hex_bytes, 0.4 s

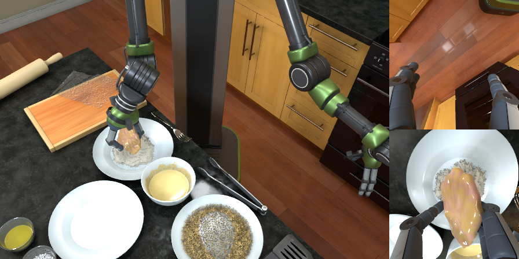R -190 826 681, 0 100 0, 83 0 55, 19, tips 0 -25 146, 12 13 146, -12 9 146. L 590 1033 715, 0 100 0, 7 0 100, 126, tips 0 75 145, 12 -74 147, -12 -74 147. Camera 1809, 1 75 67, 100 -1 0

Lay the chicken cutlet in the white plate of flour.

82082D811800800800DE4800800800800800800800800800800800800800800800000800800800800800800800800800
